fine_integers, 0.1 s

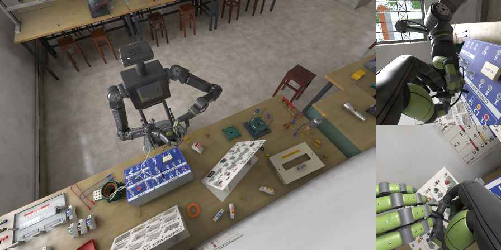R 471 64 1054, 26 96 -11, 96 -25 11, 0, tips 17 36 106, 20 56 108, 6 45 63, -10 43 56, -22 42 51. L 454 71 1080, 66 -44 -61, 47 87 -13, 26, tips 15 -26 125, 21 -67 125, 4 -67 126, -12 -68 122, -27 -69 109. Base. Camera 942 -69 2018, -48 18 -86, 43 90 -4
47116,6410,105418,-14532,-12381,-14092,0,1713,3627,10592,1958,5636,10756,647,4466,6321,-999,4293,5581,-2194,4212,5054,45380,7069,108041,4790,22067,-4097,2576,1547,-2635,12459,2122,-6711,12502,420,-6712,12550,-1241,-6756,12181,-2735,-6912,10892,0,0,0

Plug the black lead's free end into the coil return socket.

47149,6388,105415,-14535,-12398,-14095,0,1907,4697,10016,2083,4661,10186,646,4418,6361,-1010,4315,5574,-2140,4169,5081,46245,6437,107659,4788,21766,-4029,2595,1530,-2583,12446,2119,-6695,12498,421,-6778,12540,-1239,-6761,12178,-2785,-6870,10960,0,6,0
